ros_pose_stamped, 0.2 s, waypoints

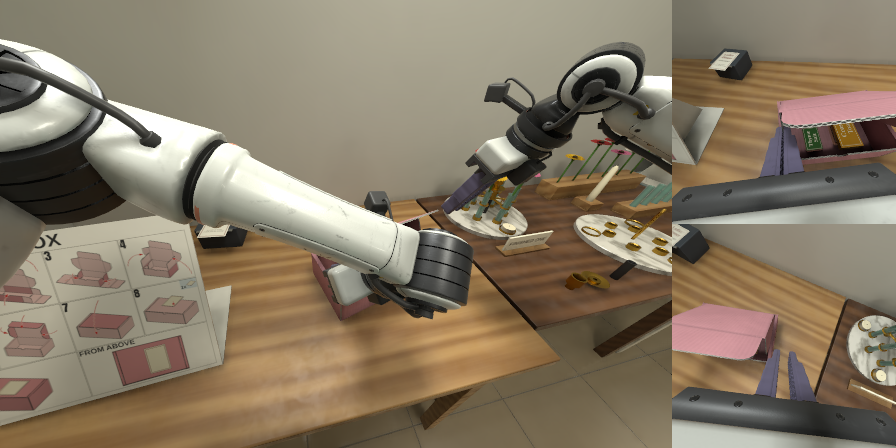R 510 -323 225, 40 14 -91, 33 -94 0, 16. L 447 -67 139, 66 22 -72, 33 -94 1, 2. Camera 155 -14 488, 78 -12 -62, -16 -99 0
right_pose: {position: {x: 0.5099, y: -0.3234, z: 0.2249}, orientation: {x: -0.963, y: -0.163, z: -0.212, w: 0.037}}
right_gripper: {position: 0.0157}
left_pose: {position: {x: 0.4471, y: -0.0672, z: 0.1388}, orientation: {x: -0.914, y: -0.160, z: -0.370, w: 0.058}}
left_gripper: {position: 0.0017}

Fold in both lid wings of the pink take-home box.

right_pose: {position: {x: 0.4982, y: -0.3009, z: 0.2626}, orientation: {x: -0.982, y: -0.131, z: -0.122, w: 0.058}}
right_gripper: {position: 0.0557}
left_pose: {position: {x: 0.4471, y: -0.0663, z: 0.1383}, orientation: {x: -0.913, y: -0.160, z: -0.370, w: 0.058}}
left_gripper: {position: 0.0000}
